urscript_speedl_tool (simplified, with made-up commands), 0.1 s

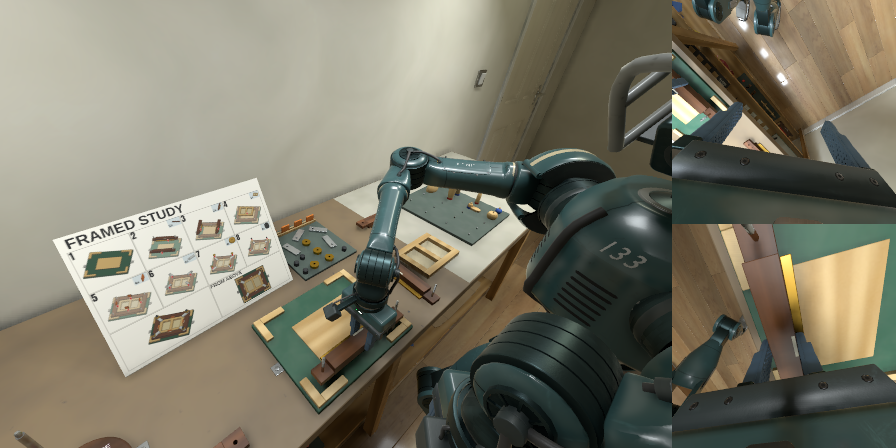R 95 576 397, 0 100 0, -67 0 74, 33. L 131 375 92, 0 100 0, -11 0 -99, 110. Base. Camera 1432, 4 57 82, 100 -6 0

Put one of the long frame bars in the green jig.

right: speedl(in_tool([-0.010, -0.010, 0.011, -0.02, -0.08, 0.01]), a=5)
right: rq_move(207)
left: speedl(in_tool([0.000, 0.000, 0.000, 0.00, 0.00, 0.00]), a=5)
left: rq_move(0)
set_base([0.000, 0.000, 0.00])
